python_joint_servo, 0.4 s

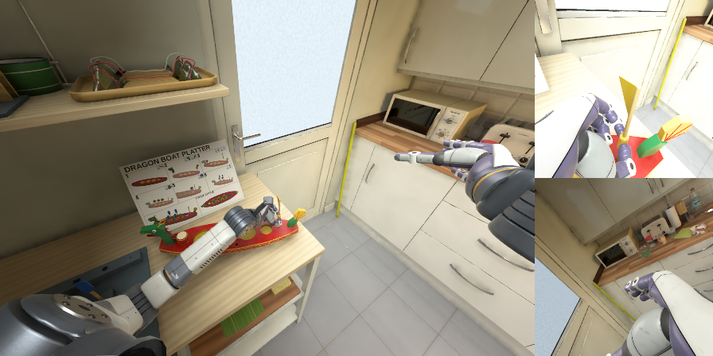R joints 89 48 -69 137 -150 91 -27, 539 -111 489, 71 62 -33, 67 -75 1, 96, tips 15 -12 123, 21 106 124, 4 106 125, -13 107 122, -28 104 102. L joints 11 29 -20 107 18 -52 78, 596 187 95, 36 -61 -71, -84 -54 3, 2, tips 17 -34 106, 19 -57 108, 6 -44 67, -10 -42 59, -21 -41 54. Torso joints 809. Base. Head 24 38. Camera 129 35 673, 72 32 -62, 40 -91 0
right.servo_j([1.561, 0.844, -1.201, 2.384, -2.610, 1.588, -0.476])
right.gripper.move(0.096)
right.move_thumb(0.015, -0.012, 0.123)
right.move_index(0.021, 0.106, 0.124)
right.move_middle(0.004, 0.106, 0.125)
right.move_ring(-0.013, 0.107, 0.122)
right.move_little(-0.028, 0.104, 0.102)
left.servo_j([0.190, 0.511, -0.343, 1.860, 0.311, -0.916, 1.359])
left.gripper.move(0.002)
left.move_thumb(0.017, -0.034, 0.106)
left.move_index(0.019, -0.057, 0.108)
left.move_middle(0.006, -0.044, 0.067)
left.move_ring(-0.010, -0.042, 0.059)
left.move_little(-0.021, -0.041, 0.054)
torso.move(0.809)
base.move(0.000, 0.000, 0.000)
head.move(0.416, 0.663)

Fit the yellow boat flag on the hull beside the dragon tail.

left.servo_j([0.176, 0.502, -0.347, 1.834, 0.300, -0.881, 1.353])
left.gripper.move(0.000)
left.move_thumb(0.017, -0.035, 0.105)
left.move_index(0.019, -0.054, 0.106)
left.move_middle(0.006, -0.044, 0.066)
left.move_ring(-0.011, -0.042, 0.059)
left.move_little(-0.021, -0.041, 0.053)
